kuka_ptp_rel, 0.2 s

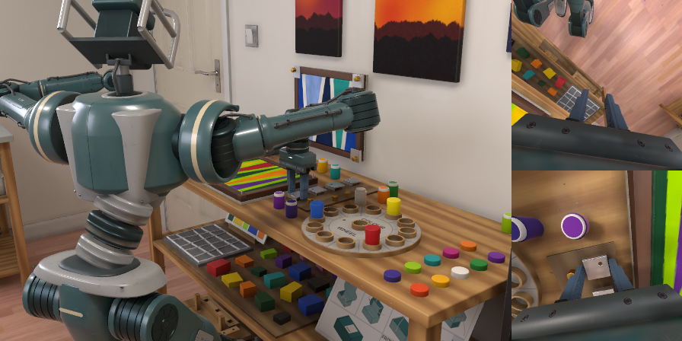R joints 108 56 -116 111 95 -76 83, 424 -255 25, -1 0 -100, 51 86 -1, 44. L joints 114 74 -101 126 103 -96 51, 347 299 123, 0 0 -100, 1 100 0, 30. Torso joints 260. Base. Camera -944 -795 541, 86 42 -29, 43 -90 -3

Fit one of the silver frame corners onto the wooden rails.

R: PTP_REL {A1 -0.04, A2 -0.05, A3 -0.01, A4 -0.01, A5 -0.06, A6 -0.02, A7 0.04}
R: GRIP(30.2)
